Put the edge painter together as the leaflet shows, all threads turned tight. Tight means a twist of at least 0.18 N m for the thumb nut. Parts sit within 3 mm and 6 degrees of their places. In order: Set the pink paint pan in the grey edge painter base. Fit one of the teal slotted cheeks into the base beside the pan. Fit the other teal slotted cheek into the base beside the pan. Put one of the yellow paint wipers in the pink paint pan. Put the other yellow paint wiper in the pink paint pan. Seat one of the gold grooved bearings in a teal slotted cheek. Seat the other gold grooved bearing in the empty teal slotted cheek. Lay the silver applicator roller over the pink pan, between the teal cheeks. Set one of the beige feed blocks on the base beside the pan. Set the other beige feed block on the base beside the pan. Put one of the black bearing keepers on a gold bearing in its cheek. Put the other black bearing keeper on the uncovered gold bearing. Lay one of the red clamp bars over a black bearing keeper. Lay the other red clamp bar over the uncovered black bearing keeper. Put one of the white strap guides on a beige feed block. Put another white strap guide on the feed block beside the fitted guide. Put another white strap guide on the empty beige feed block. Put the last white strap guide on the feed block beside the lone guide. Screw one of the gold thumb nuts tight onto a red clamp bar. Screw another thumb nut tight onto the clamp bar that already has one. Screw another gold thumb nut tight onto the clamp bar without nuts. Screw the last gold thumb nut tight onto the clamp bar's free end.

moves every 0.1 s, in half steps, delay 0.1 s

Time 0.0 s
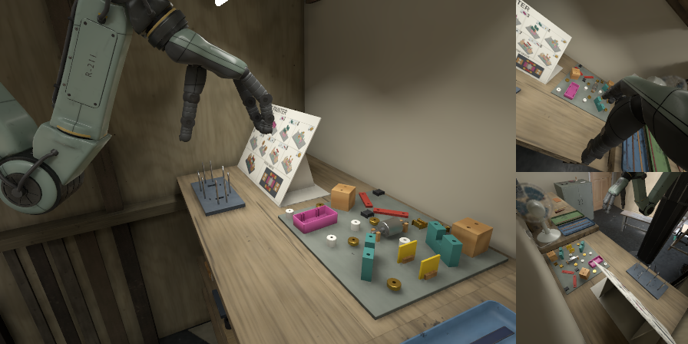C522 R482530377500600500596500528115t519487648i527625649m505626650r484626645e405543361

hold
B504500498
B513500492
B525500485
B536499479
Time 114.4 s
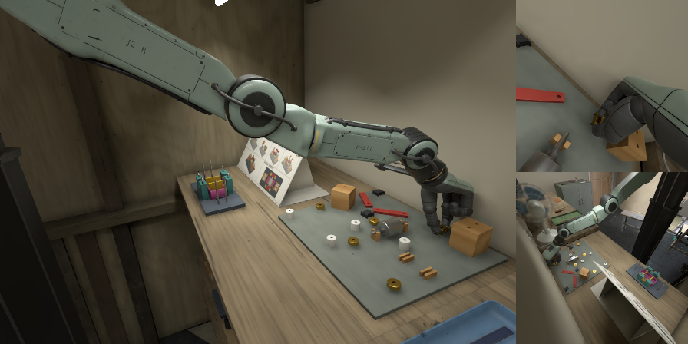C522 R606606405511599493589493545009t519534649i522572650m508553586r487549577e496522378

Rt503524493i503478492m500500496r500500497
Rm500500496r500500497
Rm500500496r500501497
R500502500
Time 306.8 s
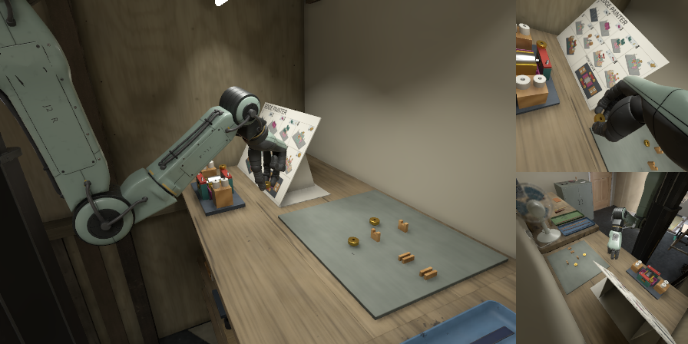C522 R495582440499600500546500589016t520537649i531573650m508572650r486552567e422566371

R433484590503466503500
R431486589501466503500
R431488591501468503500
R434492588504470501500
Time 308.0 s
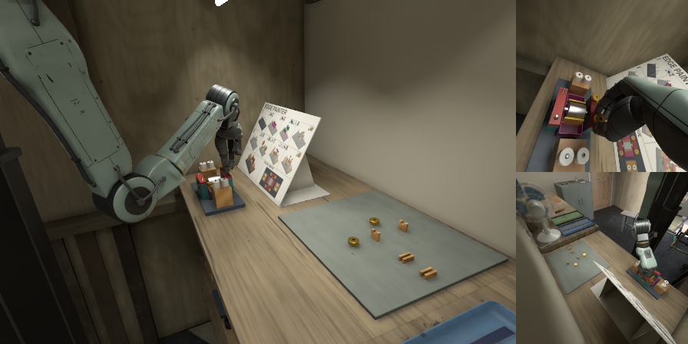C522 R468584476497600500503500600016t519537649i531573650m508572650r486552567e426564384

hold
hold
hold
R502502501496500499500
R501504503494500498500
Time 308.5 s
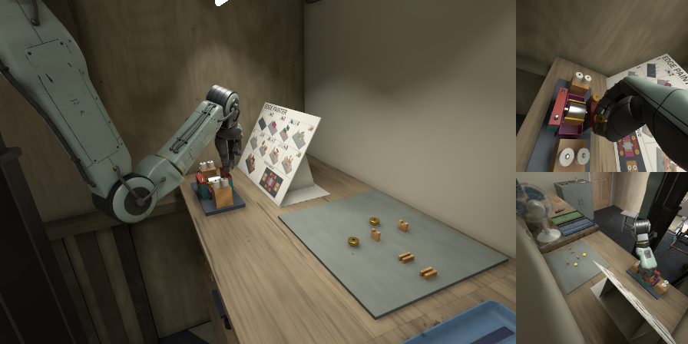C522 R468585476497600499503501600016t519537649i531573650m508572650r486552567e426563384

R499508502496500501500
R500510500
R499514497498500499500
R501498498
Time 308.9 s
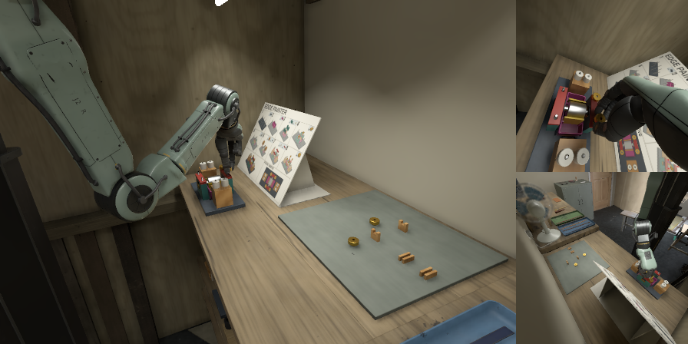C522 R468586476498600498503502600016t519537649i531572649m508571650r486552567e427563385

hold
R499498502
hold
hold
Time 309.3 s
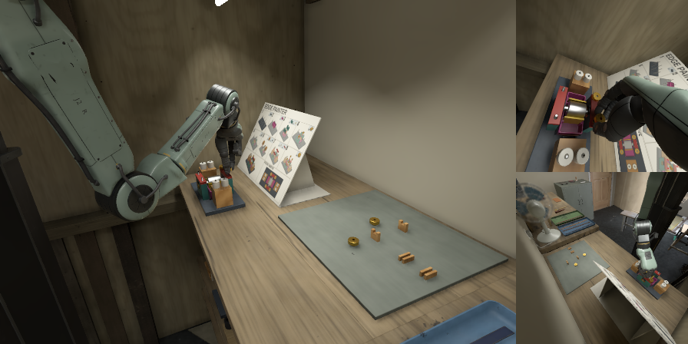C522 R468585476498600497503503600016t519537649i531572649m508571650r486552567e427563385

hold
R501498498t500513496i499494498m500495498
Rt500511497i500495499m500496499
hold
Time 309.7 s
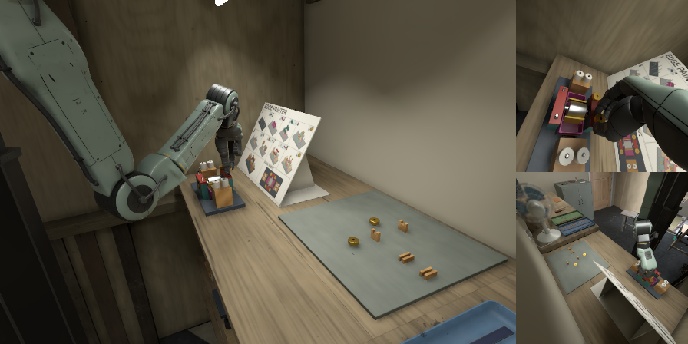C522 R468585476498600497503503600016t518537649i531573650m508572650r486552567e427563385

R498498499i499495499
Rm500494498
hold
hold
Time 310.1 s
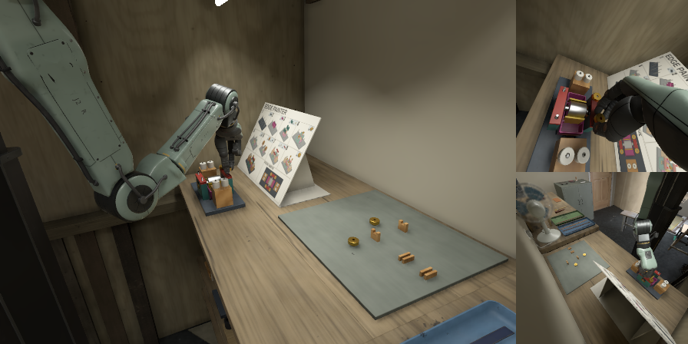C522 R468585476498600497503503600016t518537649i531573650m508572650r486552567e427563385

R500500500501500498500
R501502498502500494500
R498506499502500494500
R498508499
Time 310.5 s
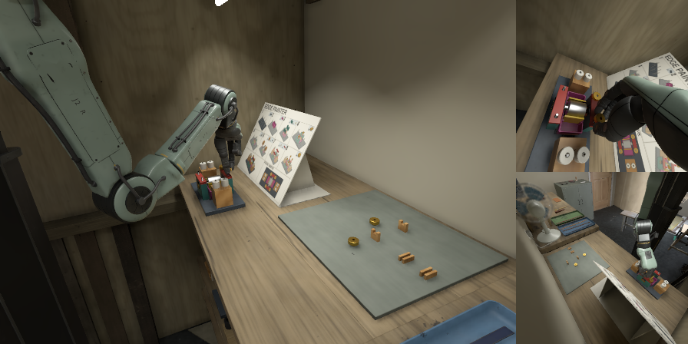C522 R468585476500600498503502600016t518537649i531573650m508572650r486552567e426563384

R500510500
R500510500
R500508500
hold
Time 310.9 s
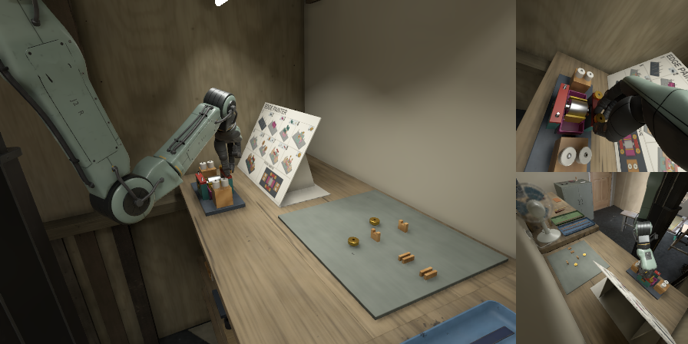C522 R468588476501600498503502600016t518537649i531573650m508572650r486552567e425564383

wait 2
R500502500t501506499i499497499m500498499
Rt500501500i500501500m500500501
Rt500499500m500501500
Ri500501500m500501500
Rt500499500i500501500
Ri500501500m500501500
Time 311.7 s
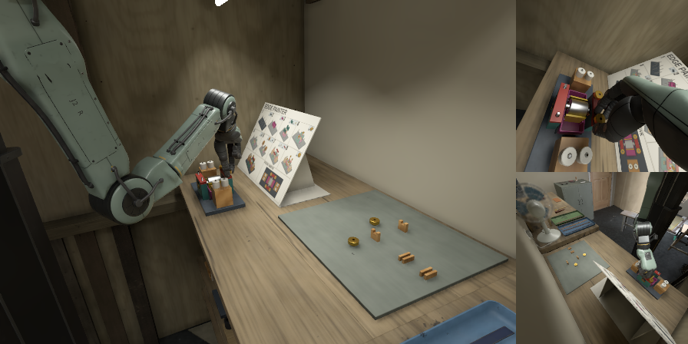C522 R468588476501600498503502600020t518534649i531574650m508573650r486552567e425564383

Rt500495500i500506500m500506500r500500501
R495498496t501496500i500505500m500508500r500498506
R473498479506500500500t501498500m500506500r500497508
R459500464512500502500t501502500m500501500r500497508
R493500475508496501500r500499506
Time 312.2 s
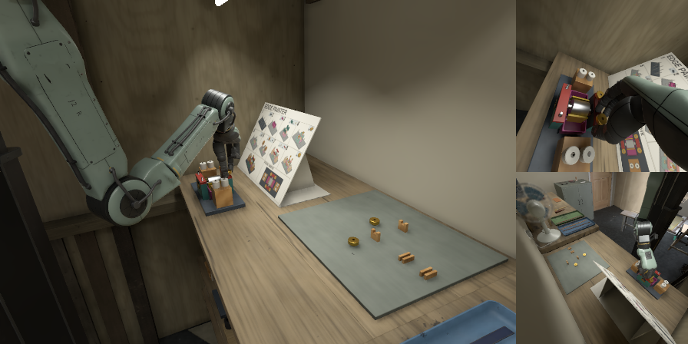C522 R464588473501600501503499600032t519531649i531579650m508585652r487549574e420565377

R540500492502494501500m500491497r500500504
R567502494499494502500m500486496
R566502492499496502500m499484495
R531500523498496499500i497491499r500500501
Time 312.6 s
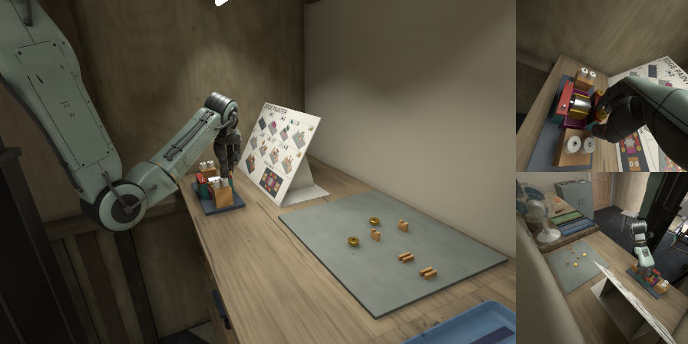C522 R471588472499600504498496600032t519533649i534590652m508579650r487548579e426564380

R487498555499496497500i497487498m500501500
R464496545501494498500m500504501
R460498514500494500500i500499500m500504502
R460500506502494501500i500502500m500502501
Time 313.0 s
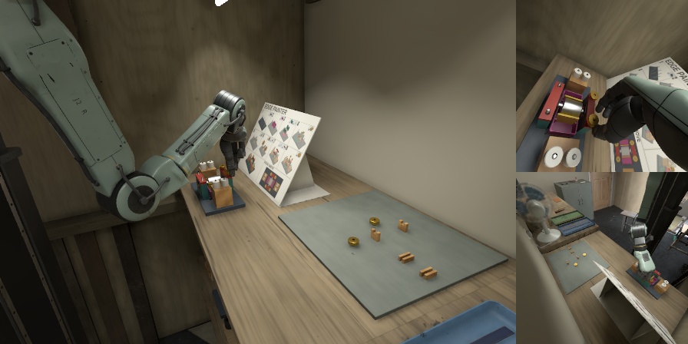C522 R469587479500600503494497600030t514528649i530577650m508578649r487548580e427563384

R461500504502494501500t508508499
R467502471502494501500t509512498
R484504438500494500500t506513498
R520502456500494500500t501504499
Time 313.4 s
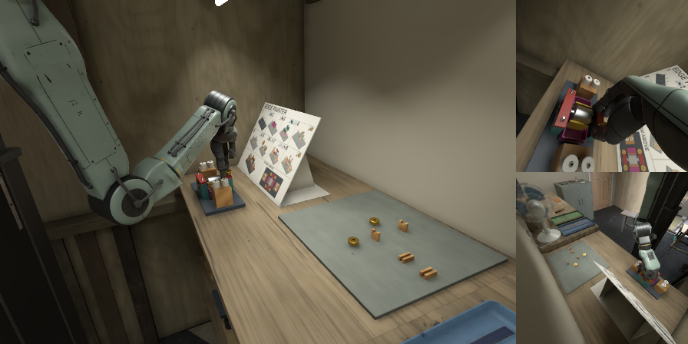C522 R462588475500600504490496599026t521534648i530579650m508579650r487548580e422565378

R553498492500494500500t498499500
R571502500499496502500t498497501m499492498
R570504499497496501500m498488497
R529500526498496499500i498491499m499492498
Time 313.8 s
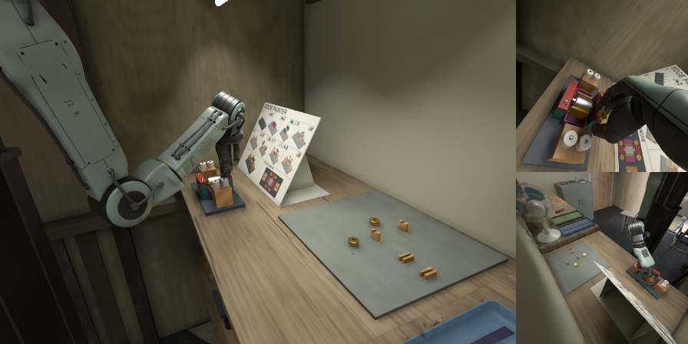C522 R471588473499600504485495599032t520534649i532590651m508581650r487548580e429563383

R479498552500496500500t499500500i499487498m500499500
R456496538501494498500m501502500
R457498509501494498500i501500500
R460500502500494500500i500502500
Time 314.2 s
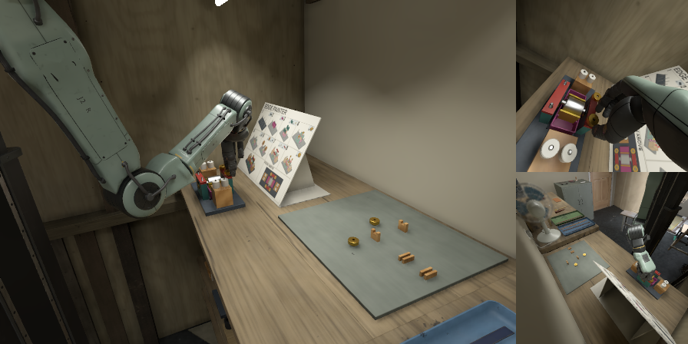C522 R469588479499600503481497598030t514528649i531577649m508578650r487548580e429563386

R462500500500494500500t507507499
R472502468502494501500t509512498
R493502437502494501500t506513498
R524502457t501504499
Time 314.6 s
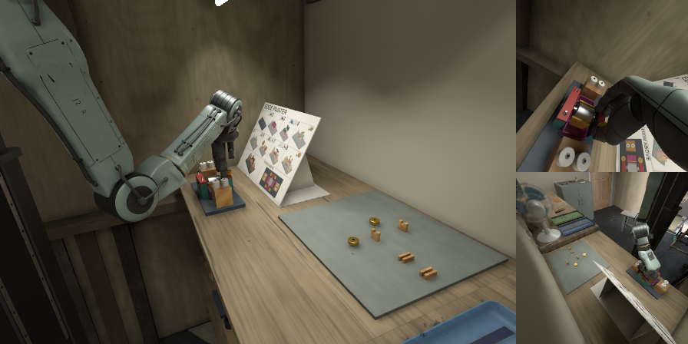C522 R462588474500600504476496597027t521534648i531579650m509579649r487548580e425564380

R553500498t498499500
R573502509t498497501m498493499
R567502507m498488497
R527502528i498492499m499492498
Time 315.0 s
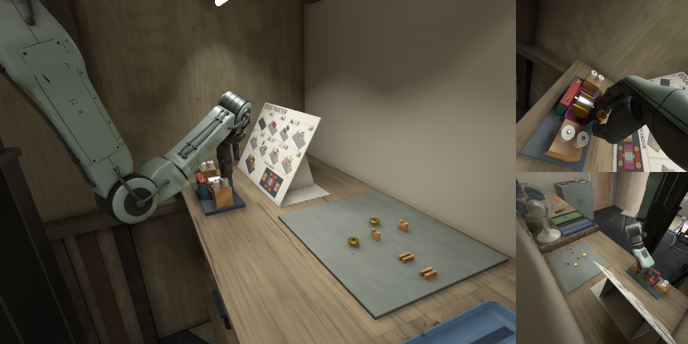C522 R472588473499600504474495597033t520534648i533589651m508581650r487548580e431562385

R476498549i498487498m500499499
R455496534m500501500
R458498507i500499500m500502501
R460500500i500502501
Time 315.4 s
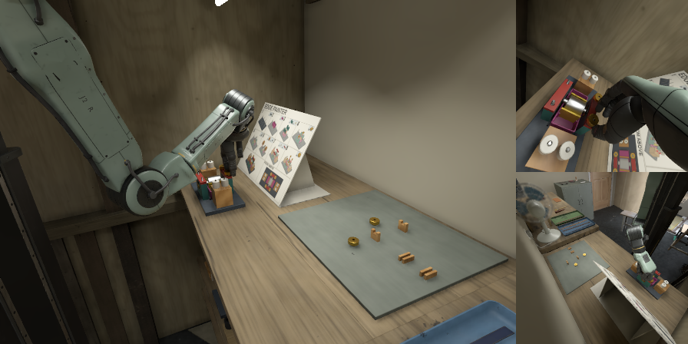C522 R469588479500600503475497597030t514528649i531577649m508578649r487548580e430562387

R461500504t508508499
R472500508t508512499
Rt505514498
Rt502512498
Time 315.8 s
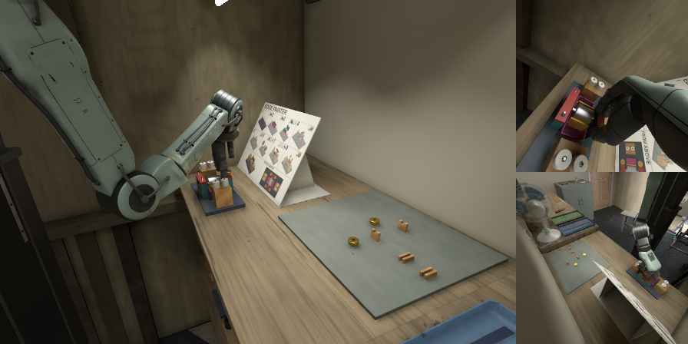C522 R462587479500600504476496597029t522530649i531579650m508577649r487548580e427563385

Rt500508498m501504501
R502502494t498503499
R501504458t497497501m501506502
R506504430t497494502m500505502
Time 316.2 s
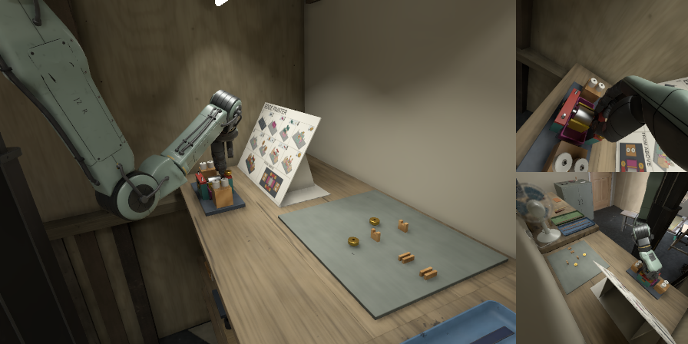C522 R462588478499600504475496597020t523540647i531579650m508579650r487548580e426564383

R528502459t497494501m500501500
R550500501t499497500m500498499
R570502512m499491498
R567502507m498487497
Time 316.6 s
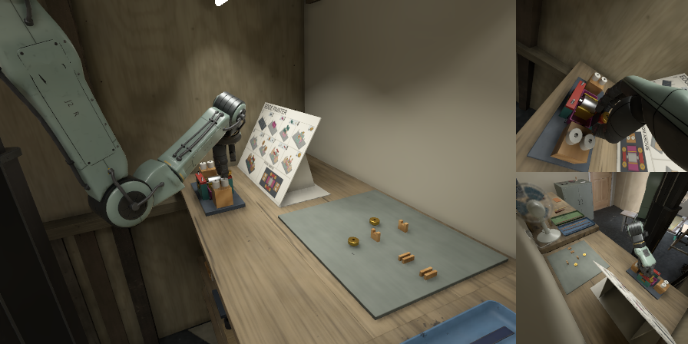C522 R468588472499600504474495597032t520534648i532582651m509588652r487548580e429563383

R527500528i498492498m499492497
R476498549i498488497m500499499
R453496533m500502501
R458498507i500499500
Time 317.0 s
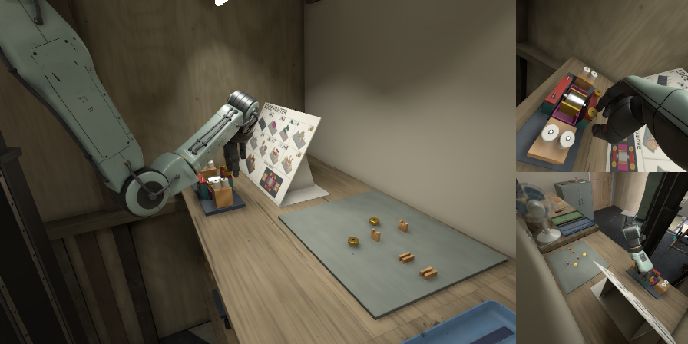C522 R471588479499600504475496597026t518532648i531578649m508577649r487548580e431562387

R460500500i500501501
R461500498t507508500i500502501
R472502468t508512499
R495504437t505512499
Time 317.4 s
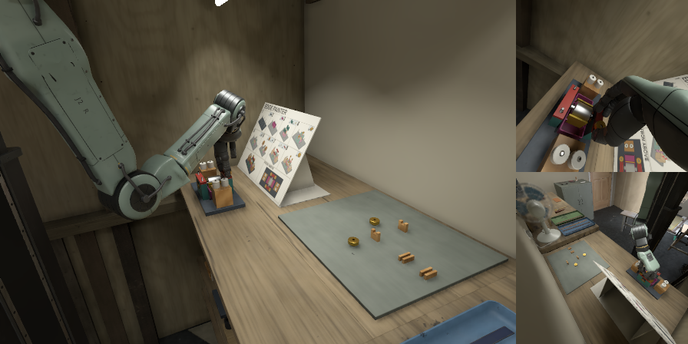C522 R463588478499600504475496597031t519528649i531579650m508579650r487548580e426564383

R526502460t501504499
R553500498t499499500m500499499
R573502509t498497500m499493497
R569502508m498488496
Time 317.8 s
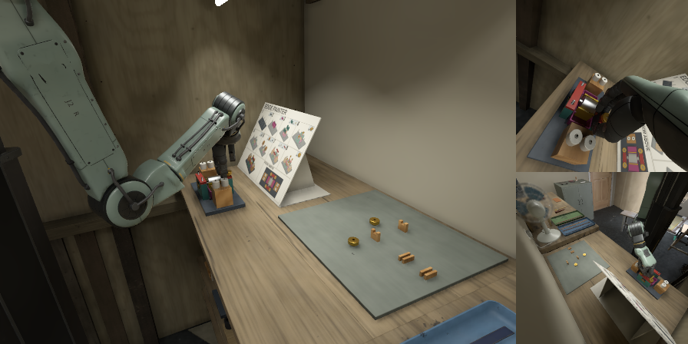C522 R466588472499600505475495597029t521536648i530579650m509589652r487548580e427564382

R525500527i498491499m499492498
R474498548i498487498m500499500
R455496534m501502501
R460498508i500500499
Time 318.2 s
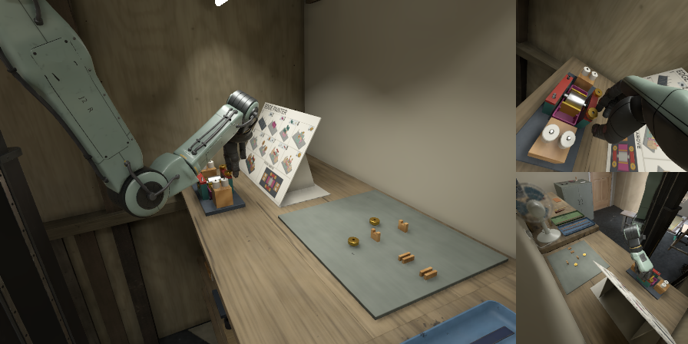C522 R470588479499600504475496597027t519532649i530578650m508577649r487548580e431562387

R460500502i500502500
R461500498t507508500
R473502466t508512499
R493504437t506513498
